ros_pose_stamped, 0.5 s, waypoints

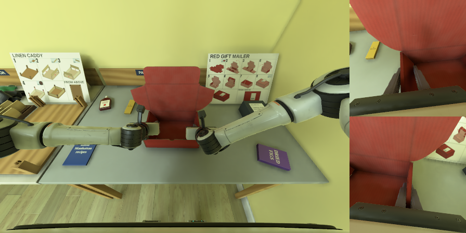R 528 -116 25, 74 -2 -67, -2 -100 1, 9. L 537 121 42, 74 -5 -67, -2 -100 6, 39. Base. Head 0 48. Camera 148 0 527, 67 0 -74, 0 -100 0
right_pose: {position: {x: 0.5280, y: -0.1155, z: 0.0253}, orientation: {x: 0.913, y: -0.009, z: 0.408, w: 0.009}}
right_gripper: {position: 0.0092}
left_pose: {position: {x: 0.5375, y: 0.1205, z: 0.0418}, orientation: {x: 0.914, y: 0.006, z: 0.404, w: 0.032}}
left_gripper: {position: 0.0394}
base: {forward: 0.0000, left: 0.0000, turn_left: 0.000}
head: {pan: 0.000, tilt: 0.838}

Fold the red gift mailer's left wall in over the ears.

right_pose: {position: {x: 0.5295, y: -0.1142, z: 0.0268}, orientation: {x: 0.906, y: -0.008, z: 0.424, w: 0.006}}
right_gripper: {position: 0.0000}
left_pose: {position: {x: 0.5401, y: 0.1283, z: 0.0278}, orientation: {x: 0.913, y: -0.007, z: 0.408, w: 0.004}}
left_gripper: {position: 0.0304}
base: {forward: -0.0001, left: -0.0001, turn_left: 0.000}
head: {pan: -0.002, tilt: 0.837}
